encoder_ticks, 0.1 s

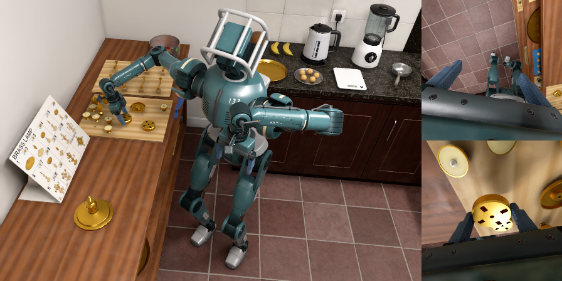R joints 110 122 -123 98 -92 90 36, 145 -559 80, -17 26 -95, -83 -56 0, 70. L joints 147 47 -119 105 129 -97 50, 381 228 443, 0 0 -100, 0 -100 0, 110. Torso joints 424. Base. Camera 1208 657 1407, -62 -39 -68, -57 82 4
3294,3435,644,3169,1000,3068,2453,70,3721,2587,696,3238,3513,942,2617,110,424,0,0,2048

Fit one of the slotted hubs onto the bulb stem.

3278,3335,680,3257,994,3132,2331,61,3721,2588,696,3238,3513,941,2617,110,424,0,0,2048
